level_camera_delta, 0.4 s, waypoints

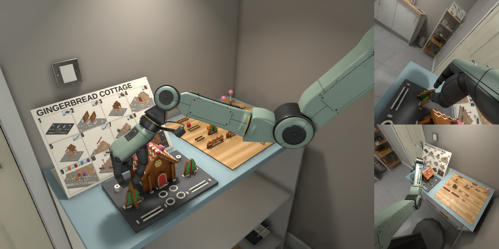R -184 529 603, -10 99 -7, -86 -12 -50, 5, tips 19 39 148, 21 74 150, 8 52 80, -13 50 73. Camera 631, -2 50 87, 100 4 0

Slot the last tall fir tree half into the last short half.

R515437521500508499501t500499500i500500500m499501507r500499506
